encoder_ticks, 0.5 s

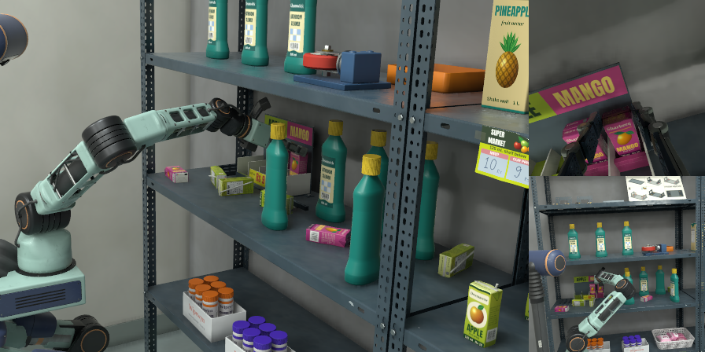R joints 80 53 100 104 -96 33 53, 693 -126 136, 92 5 -39, 2 -100 -6, 49. Torso joints 43. Base. Camera -351 -1632 532, 52 82 -25, 85 -53 3
2959,2652,3187,3230,954,2418,2653,49,43,0,0,2048

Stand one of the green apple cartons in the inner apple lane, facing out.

3017,2572,3256,3301,995,2483,2743,49,43,0,0,2048
